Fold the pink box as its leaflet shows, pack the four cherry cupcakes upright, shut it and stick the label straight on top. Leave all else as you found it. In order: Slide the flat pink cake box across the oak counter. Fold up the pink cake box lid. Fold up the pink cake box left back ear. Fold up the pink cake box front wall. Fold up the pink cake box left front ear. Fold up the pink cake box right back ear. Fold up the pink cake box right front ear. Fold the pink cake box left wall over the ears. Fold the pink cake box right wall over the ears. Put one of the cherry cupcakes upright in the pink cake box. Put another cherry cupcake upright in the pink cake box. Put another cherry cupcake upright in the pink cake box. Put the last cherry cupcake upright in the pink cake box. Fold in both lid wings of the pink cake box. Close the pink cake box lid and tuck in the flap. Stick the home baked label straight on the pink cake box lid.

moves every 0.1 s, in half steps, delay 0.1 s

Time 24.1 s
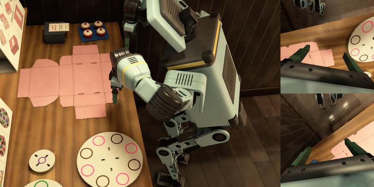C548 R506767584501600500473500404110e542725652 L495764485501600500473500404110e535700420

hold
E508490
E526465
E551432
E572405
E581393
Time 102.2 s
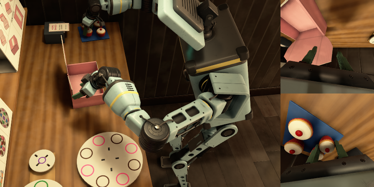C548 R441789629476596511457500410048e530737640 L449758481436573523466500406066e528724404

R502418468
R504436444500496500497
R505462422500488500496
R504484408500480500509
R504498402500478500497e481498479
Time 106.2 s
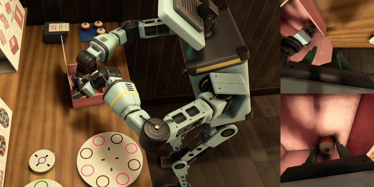C548 R443797509476596488542500409066e505744576 L450758481436573523466500406066e528724404

R500494500500500500504
R504460502e492474506
R506422504
R507406518
R508414534500502500500
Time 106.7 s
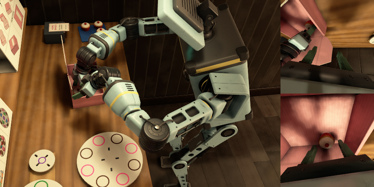C548 R444786510476596488542500409070e504737579 L449758481436573523466500406066e528724404

R504440560500508500500
R499466582500516500500
R498486596500520498500e509492578
R498494600500520498500
R500498602500522500500
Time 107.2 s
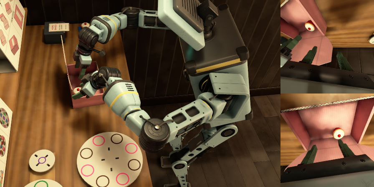C548 R444774530475596491531500405070e506733598 L449759481436573523466500406066e528724404

R500498600500522500500
R500498602500522500500
R502500602500522500500
R508500602502520498500e530496566
R515500603502520498500e536494570
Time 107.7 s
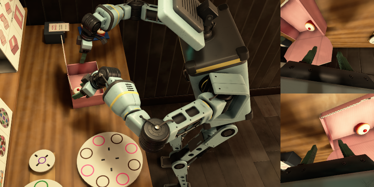C548 R444774558473596497511500401070e512734617 L450758481436573523466500406066e528724404

R520500601500522500500e540498570
R522502601500522500500e544502567
R522500601500522500500e546498563
R522502601500522500500
R522502599500522500500
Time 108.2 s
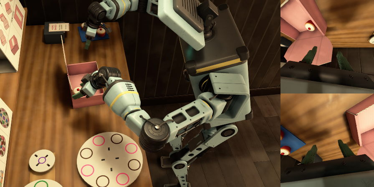C548 R449774585473596502491500400070e525734635 L450758481436573523466500406066e528724404

R522502597500520500500
R522500595500520498500
R522502593500522498500
R522504591500522500500
R522508589500522500500
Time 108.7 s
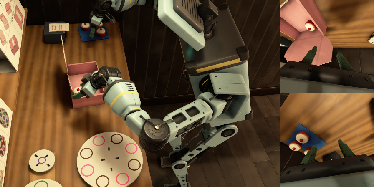C548 R455774611475596507471500404070e537734647 L450758481436573523466500406066e528724404

R519516583502522500500
R517524577502522500500e538498524
R514532569500520500500e533500520
R512534559500520500500e525502514
R508524536
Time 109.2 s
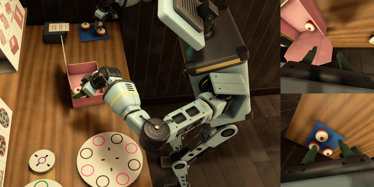C548 R460780632477596512453500412070e546734652 L450758481436573523466500406066e528724404

R503506512500504500500
hold
R500500498 L500500500
hold
hold
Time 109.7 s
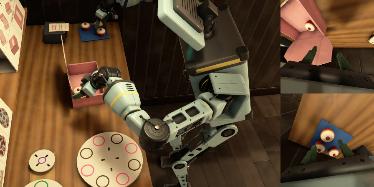C548 R460782635477596513449500414070e547734653 L450758481436573523466500406066e528724404

R500518496
R497536490
R497544492
R500542496
R500536498
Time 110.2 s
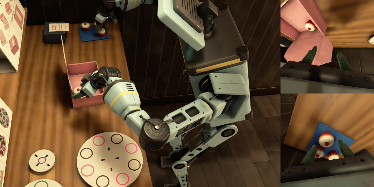C548 R460790634477596513449500414070e547737652 L449758481436573523466500406066e528724404

R500530500500500500485
R500520500
R500514500
R500508500500500500497
hold
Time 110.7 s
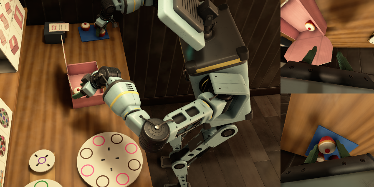C548 R460795634477596514449500414054e546739652 L450758481436573523466500406066e528724404

hold
hold
hold
R500502500500500500497
R500502500500500500496
hold
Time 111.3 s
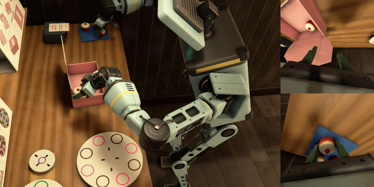C548 R460796634477596514449500414051e547739652 L450758481436573523466500406066e528724404

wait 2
R500500500
R500498500500500500497
R500486500500500500496
R500468500
R500446498
R500424496
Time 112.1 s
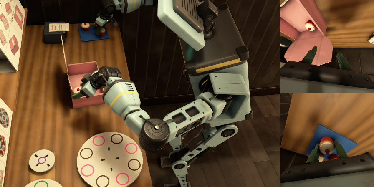C548 R460791634477596514449500414047e547737652 L449758481436573523466500406066e528724404

R499416480
R499426454e479476489
R500450430500494500500
R499474414500486500500
R498496404500480498500
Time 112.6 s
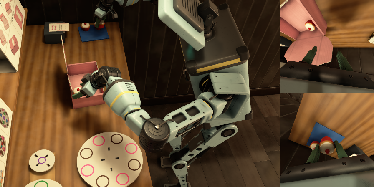C548 R460773622476596513452500412046e541733649 L450758481436573523466500406066e528724404

R496500400500478500500
R498502400500478500500
R498502398500478500500e458500467
R498502398500480500500e456498463
R497502396500480500500e455502457
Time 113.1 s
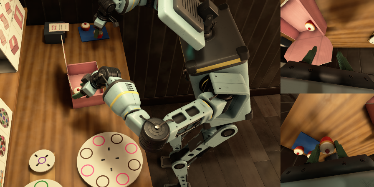C548 R460773595474596508471500404046e530734641 L450759481436573523466500406066e528724404

R497502396498478500500e455504453
R497502396498478500500
R497504396500478500500
R497498396500478500500
R498500398500478500500
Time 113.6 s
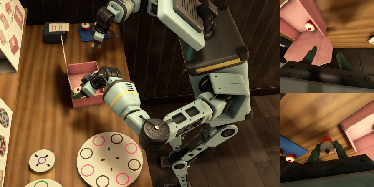C548 R459774567473596503490500400046e518735626 L449758481436573523466500406066e528724404

R498502398500480500500e462496434
R498502400500480500500
R498502402500478500500
R498502406498478500500
R496502410498478500500
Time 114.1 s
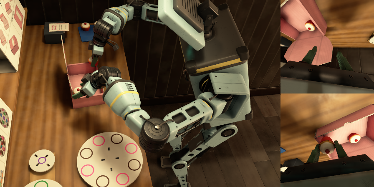C548 R459774540474596497510500401046e509735607 L449758481436573523466500406066e528724404

R497502414500480500500
R499500418500482500500e484492435
R499500422500488502500e486490437
R498500430e490492439
R499502450
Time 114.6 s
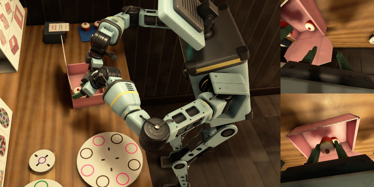C548 R459774517474596494525500403046e504734589 L449759481436573523466500406066e528724404

R500498476
hold
hold
hold
hold
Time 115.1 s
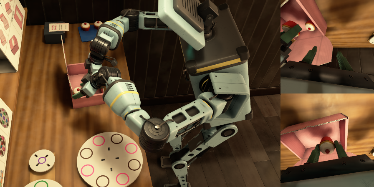C548 R459774512474596493525500403046e504734587 L450758481436573523466500406066e528724404

R500522500
R498546502
R498560502
R500560500
R500560500
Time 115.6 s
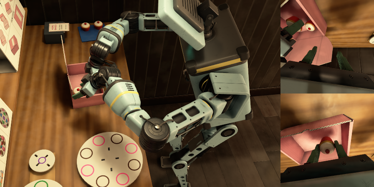C548 R459784513474596493525500403046e505740587 L449758481436573523466500406066e528724404

R500558500
R500548500
R500534500500498500520
R500518500e500502500
hold
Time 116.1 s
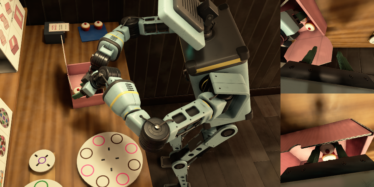C548 R459797513474596493526500403056e506746587 L449758481436573523466500406066e528724404

hold
R500492500500500500504
R504458502
R506420506
R501404518
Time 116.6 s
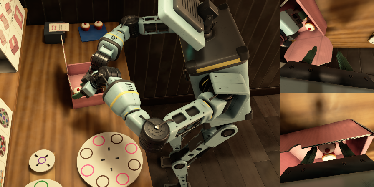C548 R459791513474596493526500403070e505741588 L449758481436573523466500406066e528724404

R492412537
R480440563500502498500e503466546
R469470584500504498500e508480560
R464488596500504500500e512492563
R462494599500504500500e516498561
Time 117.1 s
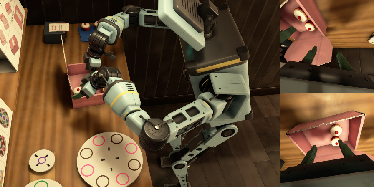C548 R454775528474596494524500403070e506734601 L449759481436573523466500406066e528724404

R462496599500504500500e518498557
R464500598500504500500e520500555
R468500600500504500500e522498555
R473500604500504500500
R479498608500504500500
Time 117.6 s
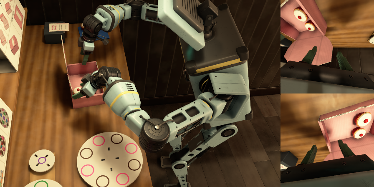C548 R445774555474596494521500402070e512734616 L449758481436573523466500406066e528724404

R485500607500504500500
R489502607502504500500
R491502609502504500500
R493500609500506500500e533494548
R493502609e531492542
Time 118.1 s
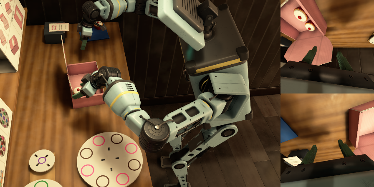C548 R441774585474596495517500401070e520734630 L449758481436573523466500406066e528724404

R493500605500504500500e528494534
R491500605500504502500
R490502603502504500500
R492502601502504500500
R492502597500504500500
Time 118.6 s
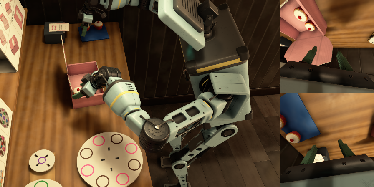C548 R438774613474596496513500401070e527733637 L450758481436573523466500406066e528724404

R492506595500506500500
R494514589
R493524583500504502500
R493534575500504500500
R494536565502504500500
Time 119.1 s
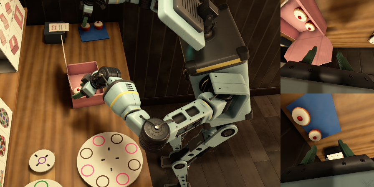C548 R436778637473596497509499400070e527734638 L450758481436573523466500406066e528724404

R496524536e498500498
R499508512
hold
hold
hold
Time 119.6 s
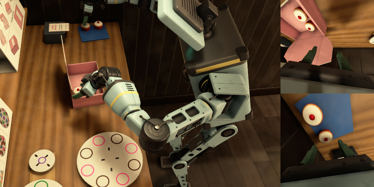C548 R435782644474596498508500400070e527734638 L450758481436573523466500406066e528724404

hold
R500518502
R500534506
R500542506
R498540504
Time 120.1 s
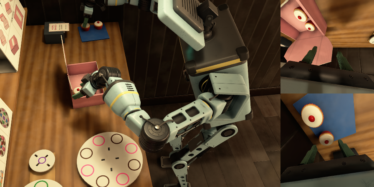C548 R435788645474596498508500400070e527737637 L450758481436573523466500406066e528724404

R498536502
R500528500500500500491
R500520500
R500514500
R500508500
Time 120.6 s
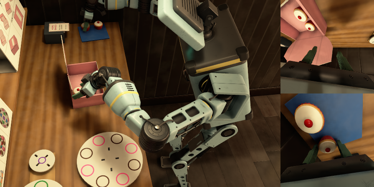C548 R435795645474596498508500400061e527740637 L450758481436573523466500406066e528724404

hold
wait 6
R500498500
hold
hold
hold
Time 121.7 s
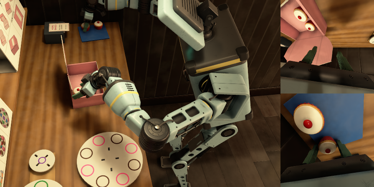C548 R435796645474596498508500400061e527740637 L450758481436573523466500406066e528724404

R500500500500500500497
hold
hold
R500500500500500500497
hold
R500500500500500500497
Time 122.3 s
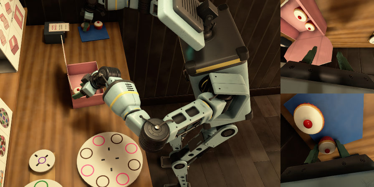C548 R435796645474596498508500400055e527740637 L450758481436573523466500406066e528724404

hold
hold
hold
R500500500500500500497
R500498500500500500496
R500496500
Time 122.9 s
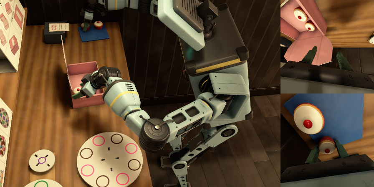C548 R435795645474596498508500400050e527740637 L449758481436573523466500406066e528724404

R500484500
R502468500
R502446498
R502422496500500500497
R501414478500500500496
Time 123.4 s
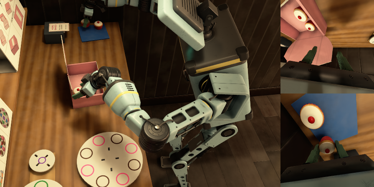C548 R435784645473596498508500400048e527736638 L449758481436573523466500406066e528724404

R503424450e500468504
R505450424500498500500e504480506
R506478407500496500500e502494502
R508498399500496498500e496506494
R507500395498494500500e489506491
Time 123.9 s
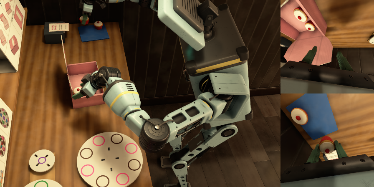C548 R437772624473596498510501400046e527732638 L450758481436573523466500406066e528724404

R507502393498494500500e487504487
R507500393500494500500
R507500391500494500500
R507502391500494500500
R507502391498494500500
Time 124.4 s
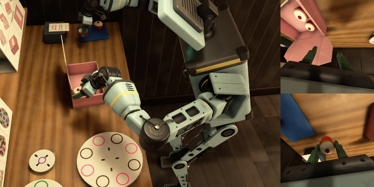C548 R439773595473596496515501401046e522733632 L450758481436573523466500406066e528724404

R507502391498494498500e469500460
R507502393500496498500e467496454
R507500393500494500500e469496452
R507500393
R508502397500494500500
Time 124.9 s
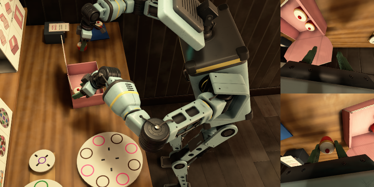C548 R442773566474596495520500402046e514733620 L450758481436573523466500406066e528724404

R504502400500494500500
R498502402498494500500
R490502408498494500500
R485502415500496500500
R481502421
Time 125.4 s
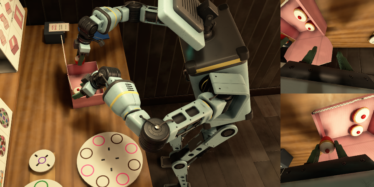C548 R441774540474596493525500403046e506734601 L450758481436573523466500406066e528724404

R477504429500498500500e485488427
R481502451
R491500479
R498502496
hold
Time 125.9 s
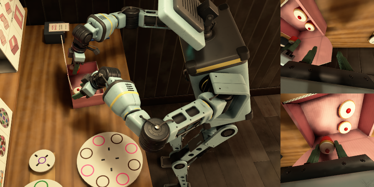C548 R437774530475597493526500403046e504732589 L450758481436573523466500406066e528724404

hold
R500522500
R500546500
R500560502
R500558502
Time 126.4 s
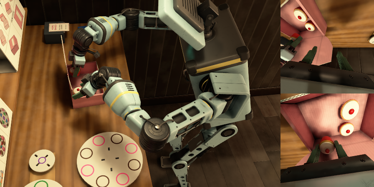C548 R437782530475596493526500403046e505736590 L449758481436573523466500406066e528724404

R502560500
R500558500
R500548500
R500534500500500500520
R500520500
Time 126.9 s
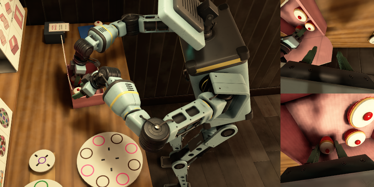C548 R437796530475596493526500403048e506744589 L449758481436573523466500406066e528724404

hold
hold
R502492500500500500504
R504456500e497474510
R506418504e495454516
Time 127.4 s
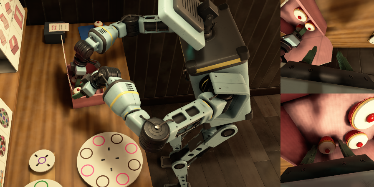C548 R438793530475596493526500403070e505742590 L449759481436573523466500406066e528724404

R511404521
R515414539500502500500
R516442567500510500500
R518466587500518500500
R516486599500520500500
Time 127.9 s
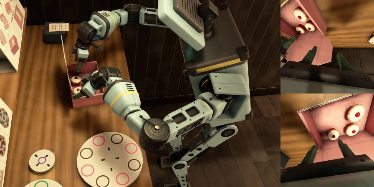C548 R441774543473596495519500402070e507734603 L449758481436573523466500406066e528724404

R517494603500520500500e529496580
R517500605500522498500e533496576
R515500605500522498500e537498572
R515502607500522498500
R515500607500520500500
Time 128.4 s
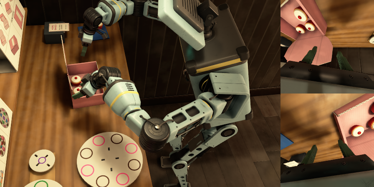C548 R445774572474596500499500400070e516734624 L450758481436573523466500406066e528724404

R515500607500520500500
R515502607500522500500
R513502607500522500500
R513500605502520500500e543492547
R513500605502520500500e541490542
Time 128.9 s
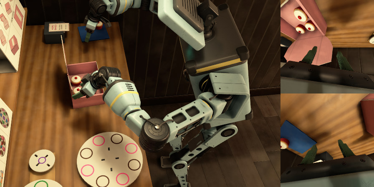C548 R449774601474596505479500402070e528734639 L449758481436573523466500406066e528724404

R513500605500522500500e540494538
R515500603500522500500
R514504601500520500500
R512504597500520500500
R512506595500522500500
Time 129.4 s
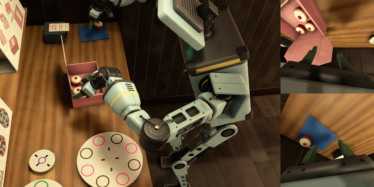C548 R452774629475596510461500408070e539733648 L450758481436573523466500406066e528724404

R512514589500522500500
R511524583500520500500
R509534576502520500500
R508536564502520500500
R504524536500512500500e506498504
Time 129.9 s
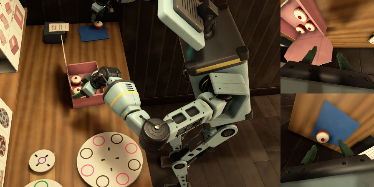C548 R455781650478596515443500418070e544735651 L450758481436573523466500406066e528724404

R501508512500504500500
hold
hold
R500516500
R498534502
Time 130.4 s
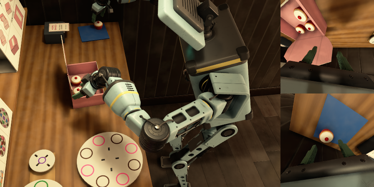C548 R455783652478596515442500419070e544734651 L450758481436573523466500406066e528724404

R498544502
R498540500
R500534498
R500528498500500500491
R500522500
